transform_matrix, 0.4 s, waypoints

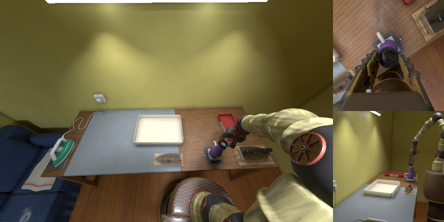R 391 -184 260, 12 -6 -99, -45 -89 0, 48. Base. Camera 52 194 969, 64 3 -76, 5 -100 0
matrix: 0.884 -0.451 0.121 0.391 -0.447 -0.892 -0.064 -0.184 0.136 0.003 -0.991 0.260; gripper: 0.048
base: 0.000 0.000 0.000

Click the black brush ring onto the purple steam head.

matrix: 0.884 -0.452 0.121 0.390 -0.447 -0.892 -0.064 -0.184 0.137 0.003 -0.991 0.250; gripper: 0.038
